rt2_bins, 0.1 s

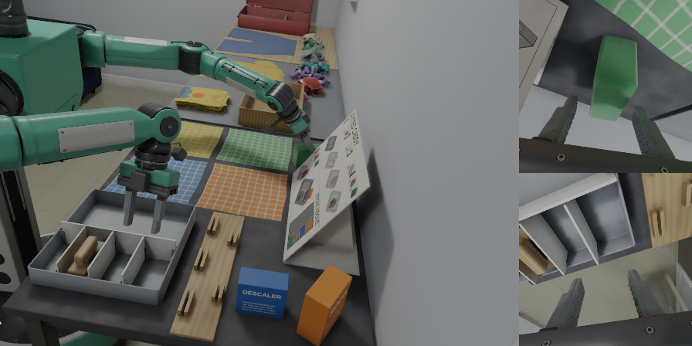R 496 -423 971, -9 -37 -92, 97 -26 1, 52. L 889 172 888, 56 18 -81, -32 95 -1, 65. Base. Camera 703 -1055 1523, 2 84 -53, 99 4 11

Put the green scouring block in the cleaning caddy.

0 142 123 130 135 126 121 120 129 129 126 128 128 128 104 128 128 128
